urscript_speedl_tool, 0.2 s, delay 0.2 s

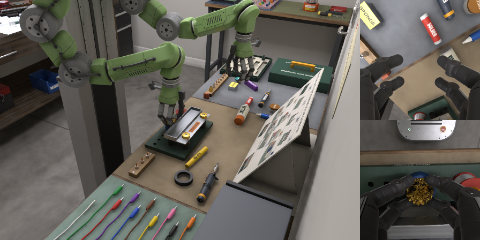R -28 644 957, 0 100 0, 47 0 88, 15, tips 19 -15 146, 18 16 146, -18 17 146, -18 -18 146. L 240 556 1152, 0 100 0, 47 0 -88, 47, tips 18 31 147, 18 -32 147, -18 -32 147, -18 32 146. Base. Camera 1551, 0 56 83, 100 -1 0

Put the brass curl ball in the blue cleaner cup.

speedl(in_tool([0.000, 0.000, 0.000, 0.00, 0.00, 0.00]), a=5) # right
rq_move(215) # right
set_thumb([0.000, -0.006, 0.000]) # right
set_index([0.000, 0.005, 0.000]) # right
set_middle([0.000, 0.009, 0.001]) # right
set_ring([0.000, -0.006, 0.000]) # right
speedl(in_tool([0.000, 0.000, 0.000, 0.00, 0.00, 0.00]), a=5) # left
rq_move(159) # left
set_thumb([0.000, 0.000, 0.000]) # left
set_index([0.000, 0.000, 0.000]) # left
set_middle([0.000, 0.000, 0.000]) # left
set_ring([0.000, 0.000, 0.000]) # left
set_base([0.000, 0.000, 0.00])
